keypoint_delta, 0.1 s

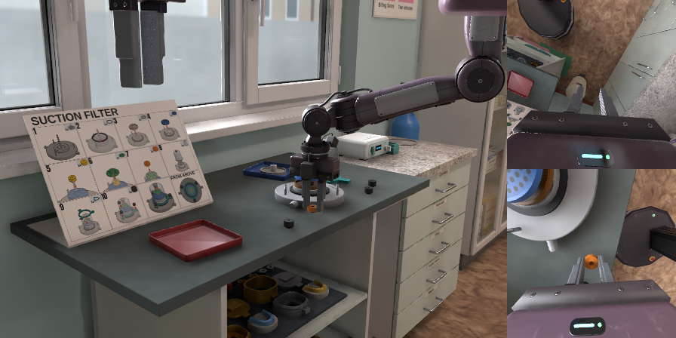R 149 400 1203, 0 100 0, 86 0 -51, 25. L -114 40 541, 0 100 0, -37 0 -93, 30. Base. Camera 438, 0 25 97, 100 -1 0

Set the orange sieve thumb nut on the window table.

R500519498508499495492499503 L500500500 B500500500
